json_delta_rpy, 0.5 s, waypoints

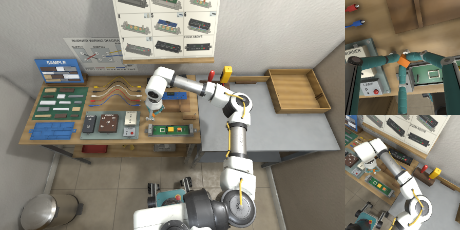R 550 42 74, 8 15 -99, -79 -59 -16, 14, tips 0 -12 199, 13 7 199, -11 6 199. Camera 106 -14 954, 43 -6 -90, -15 -99 0

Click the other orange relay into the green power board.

{"arm": {"position": {"x": -66.8, "y": -34.7, "z": -10.2}, "rotation": {"roll": 2.3, "pitch": 0.0, "yaw": 34.0}, "grip": 0.00, "thumb": {"thumb_x": 0.0, "thumb_y": 5.2, "thumb_z": -1.4}, "index": {"index_x": -9.1, "index_y": -3.9, "index_z": -3.0}, "middle": {"middle_x": 8.9, "middle_y": -4.1, "middle_z": -3.1}}}
